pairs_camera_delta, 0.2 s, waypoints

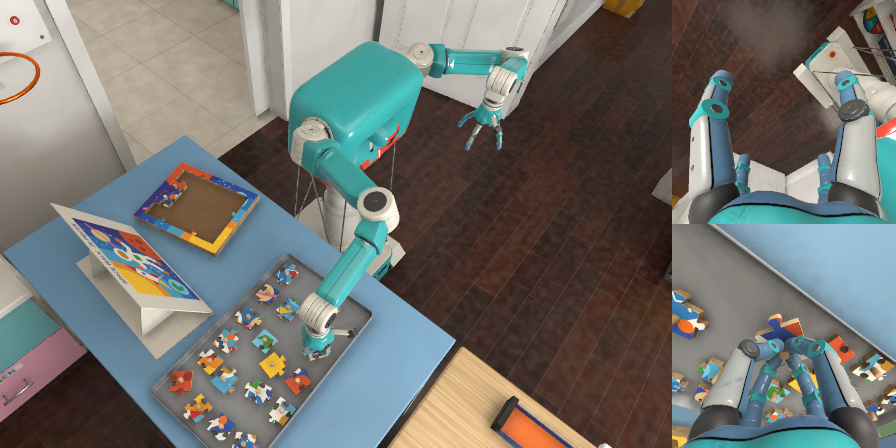R -50 322 1250, -5 57 82, -75 52 -40, 7, tips 0 -10 123, 10 0 123, 0 11 123, -10 0 123. L 465 -289 1536, -5 57 82, -64 61 -46, 126, tips 0 73 123, 73 0 123, 0 -73 123, -73 0 123. Base. Camera 1277, 5 -57 -82

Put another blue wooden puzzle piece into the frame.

R: position x=-17 y=-21 z=-3 rotation rx=-0.3 ry=+4.3 rz=+6.2 grip=-7 thumb thumb_x=+0 thumb_y=+5 thumb_z=-3 index index_x=-7 index_y=+0 index_z=-4 middle middle_x=+0 middle_y=-8 middle_z=-4 ring ring_x=+9 ring_y=+0 ring_z=-5 | L: position x=+0 y=+0 z=+0 rotation rx=-0.1 ry=+0.0 rz=+0.0 | base forward=+0 left=+0 turn_left=+0.0
